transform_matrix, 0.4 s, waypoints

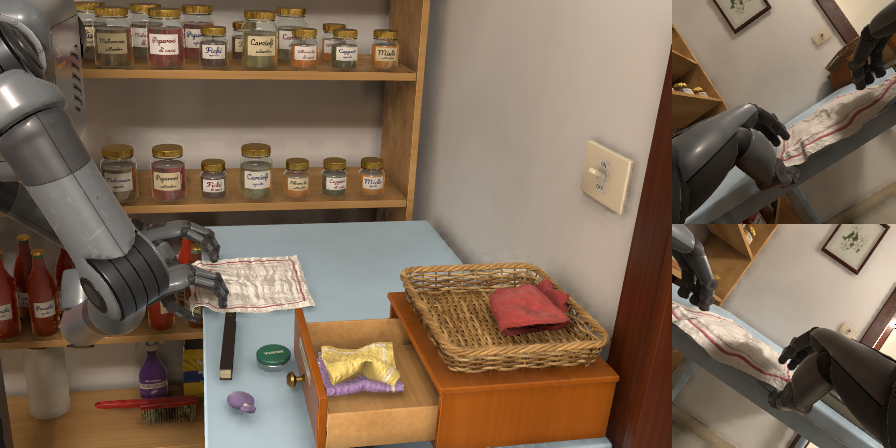R 323 52 6, 66 16 -74, 73 10 68, 44, tips 17 18 124, 26 78 125, 6 79 124, -15 76 121. L 311 235 6, 66 -13 -74, -74 4 -67, 44, tips 17 -18 124, 26 -78 125, 6 -79 125, -15 -76 121. Base. Camera 342 -1144 630, 17 92 -36, 99 -16 4
right matrix: -0.182 0.730 0.658 0.323 0.982 0.099 0.162 0.052 0.053 0.676 -0.735 0.006; gripper: 0.044; thumb: 0.017 0.018 0.124; index: 0.026 0.078 0.125; middle: 0.006 0.079 0.124; ring: -0.015 0.076 0.121
left matrix: -0.117 -0.739 0.663 0.311 -0.991 0.039 -0.131 0.235 0.071 -0.672 -0.737 0.006; gripper: 0.044; thumb: 0.017 -0.018 0.124; index: 0.026 -0.078 0.125; middle: 0.006 -0.079 0.125; ring: -0.015 -0.076 0.121
base: 0.000 0.000 0.000

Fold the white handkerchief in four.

right matrix: -0.181 0.749 0.637 0.319 0.982 0.105 0.155 0.052 0.049 0.654 -0.755 0.014; gripper: 0.035; thumb: 0.017 0.022 0.124; index: 0.026 0.072 0.125; middle: 0.006 0.073 0.124; ring: -0.015 0.070 0.121
left matrix: -0.115 -0.759 0.641 0.309 -0.990 0.038 -0.133 0.235 0.077 -0.650 -0.756 0.014; gripper: 0.033; thumb: 0.017 -0.022 0.124; index: 0.026 -0.071 0.125; middle: 0.006 -0.072 0.125; ring: -0.015 -0.070 0.121
